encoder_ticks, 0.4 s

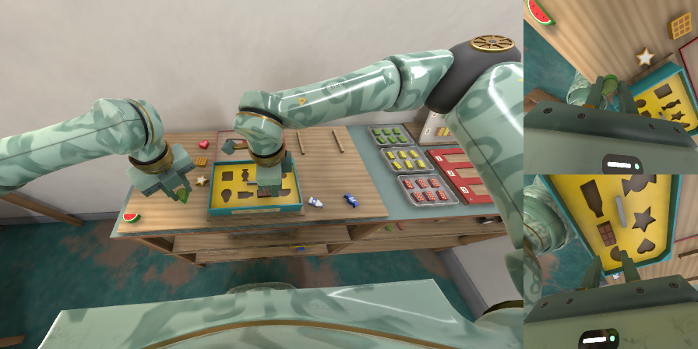R joints 104 17 -101 113 -123 108 -21, 382 -53 102, -2 -17 -99, 99 -12 0, 34. L joints 80 48 -75 129 122 -122 -22, 384 185 98, 0 0 -100, 62 -79 -1, 27. Torso joints 284. Base. Camera 159 -4 487, 56 -4 -83, -7 -100 0
3228,2239,900,3337,651,3277,1804,34,2953,2599,1195,3514,3431,662,1798,27,284,0,0,2048

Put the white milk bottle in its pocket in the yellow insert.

3162,2531,949,3528,591,3237,1967,34,2976,2382,1155,3407,3421,635,1759,22,285,0,0,2048
